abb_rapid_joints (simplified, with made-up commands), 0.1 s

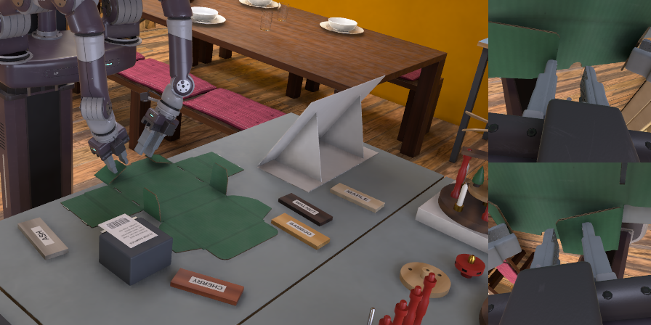R joints -6 55 11 105 61 30 -56, 391 -56 45, -15 42 -89, 2 -90 -43, 30. L joints -6 35 44 89 60 32 -51, 372 52 48, -14 -45 -88, 3 -89 44, 30. Torso joints 778. Base. Camera 1610 -957 845, -58 68 -45, 72 69 12
T_ROB_R: MoveAbsJ [-6.1,54.6,10.9,105.5,60.9,30.0,-55.9], v10, fine, tool0;
T_ROB_R: g_MoveTo 29.7;
T_ROB_L: MoveAbsJ [-6.3,35.5,44.3,88.7,60.4,31.7,-51.2], v10, fine, tool0;
T_ROB_L: g_MoveTo 29.8;
Set_torso [778.2];
Set_base [0.0,0.0,0.0];

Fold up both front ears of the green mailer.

T_ROB_R: MoveAbsJ [-7.0,56.5,11.8,103.6,63.1,29.2,-57.4], v100, fine, tool0;
T_ROB_R: g_MoveTo 29.8;
T_ROB_L: MoveAbsJ [-7.3,37.2,45.8,86.4,62.9,30.9,-53.0], v100, fine, tool0;
